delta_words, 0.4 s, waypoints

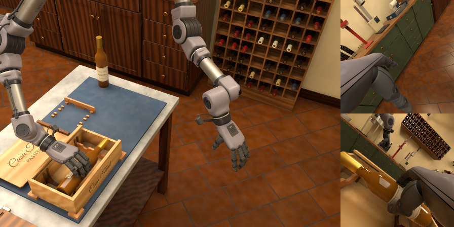R -276 1024 798, 44 87 -23, 80 -50 -34, 49, tips 16 13 124, 23 77 125, 5 77 125, -13 77 122, -34 74 109. L 246 956 818, 0 100 0, -64 0 77, 96, tips 15 12 123, 26 -105 124, 5 -106 125, -16 -106 122, -40 -102 103. Base. Camera 1115, 3 68 74, 100 -5 0

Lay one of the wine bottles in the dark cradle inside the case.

R right 2 down 33 near 1 tipaway 0 close 15t502532492i499484497m500491498r500497499l498499500 L left 1 B500500500
